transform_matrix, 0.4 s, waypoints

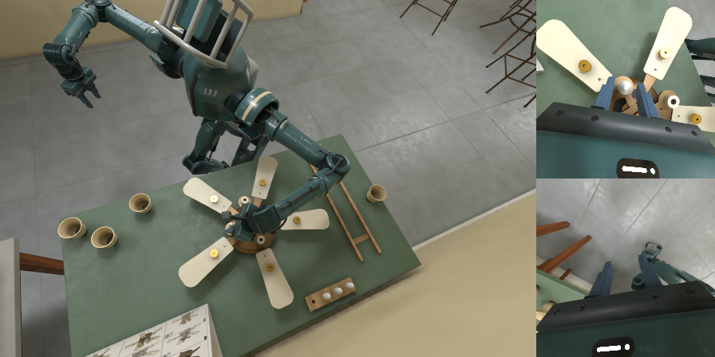R 372 -356 195, 0 0 -100, -91 -42 0, 44. L 374 395 194, 20 -46 -87, -92 -39 0, 37. Base. Camera 519 558 1024, -39 -20 -90, -64 76 11
right matrix: 0.418 -0.909 -0.004 0.372 -0.909 -0.418 0.002 -0.356 -0.003 0.003 -1.000 0.195; gripper: 0.044
left matrix: 0.342 -0.919 0.196 0.374 -0.797 -0.394 -0.458 0.395 0.498 0.000 -0.867 0.194; gripper: 0.037
base: 0.000 0.000 0.000

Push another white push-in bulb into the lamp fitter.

left matrix: 0.114 -0.980 0.164 0.369 -0.905 -0.170 -0.391 0.427 0.411 -0.104 -0.906 0.215
